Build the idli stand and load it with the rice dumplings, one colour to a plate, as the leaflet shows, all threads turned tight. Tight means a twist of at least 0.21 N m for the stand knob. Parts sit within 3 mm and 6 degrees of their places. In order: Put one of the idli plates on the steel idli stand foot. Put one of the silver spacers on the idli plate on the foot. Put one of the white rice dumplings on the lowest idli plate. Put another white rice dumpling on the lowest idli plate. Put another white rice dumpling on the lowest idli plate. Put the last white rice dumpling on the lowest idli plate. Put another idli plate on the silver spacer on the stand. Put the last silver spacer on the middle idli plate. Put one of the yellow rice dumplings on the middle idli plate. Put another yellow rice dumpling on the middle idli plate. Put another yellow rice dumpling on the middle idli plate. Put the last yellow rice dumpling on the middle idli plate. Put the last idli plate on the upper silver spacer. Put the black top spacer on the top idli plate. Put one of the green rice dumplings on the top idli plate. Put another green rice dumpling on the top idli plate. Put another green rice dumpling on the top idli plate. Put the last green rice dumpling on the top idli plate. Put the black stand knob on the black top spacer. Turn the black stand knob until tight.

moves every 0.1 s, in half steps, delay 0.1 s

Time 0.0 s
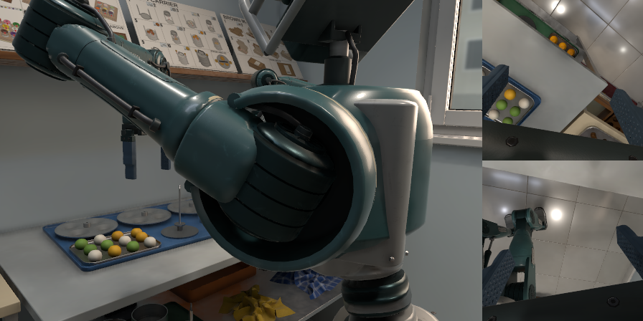C509 R517540500500600500537500593110e589503513 L455536442500600500464500407110e450481367

hold
B500499498
B502496493
B504492486
B505487479
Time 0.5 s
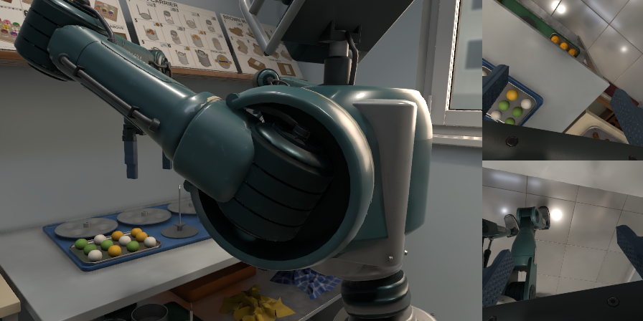C509 R518540501500600500537500593110e590503514 L456536443500600500463500407110e449481369

B506483472
B508479465
B509476459
B510473453
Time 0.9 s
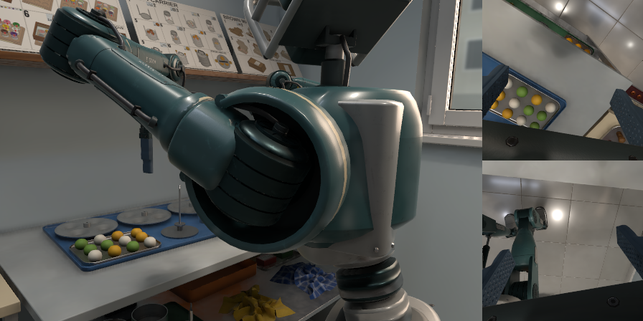C509 R530540512500600500546500589110e600503517 L462536460500600500454500411110e448481384

B511470449
B512467445
B513465441
B513463437
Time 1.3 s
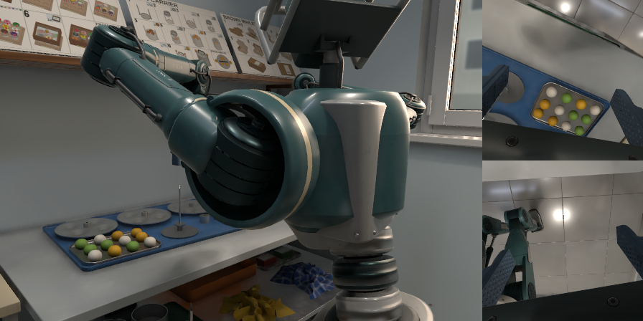C509 R547540525500600500558500582110e620503521 L473536483500600500443500418110e450481412

B514462435
B514461434
B514461433
B514460433
